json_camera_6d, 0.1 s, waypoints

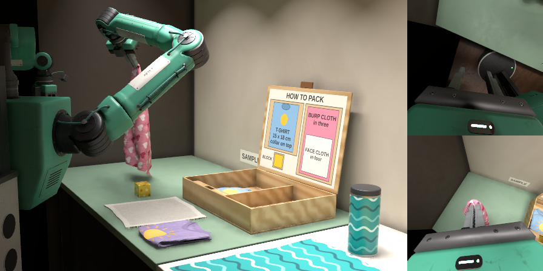R -264 -272 1952, 31 60 73, 90 6 -43, 2. L -598 -73 1968, 0 99 15, 66 12 -74, 50. Base. Camera 493, 0 -99 -15
{"right": {"position": [-0.264, -0.272, 1.952], "rotation": [0.308, -0.795, 0.522, 0.899, 0.064, -0.433], "gripper": 0.002}, "left": {"position": [-0.598, -0.073, 1.968], "rotation": [0.751, -0.097, 0.653, 0.660, 0.118, -0.742], "gripper": 0.050}, "base": [0.000, 0.000, 0.000]}

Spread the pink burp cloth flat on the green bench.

{"right": {"position": [-0.263, -0.272, 1.952], "rotation": [0.308, -0.795, 0.522, 0.897, 0.060, -0.438], "gripper": 0.000}, "left": {"position": [-0.598, -0.073, 1.969], "rotation": [0.755, -0.095, 0.649, 0.656, 0.117, -0.745], "gripper": 0.050}, "base": [0.000, 0.000, 0.001]}
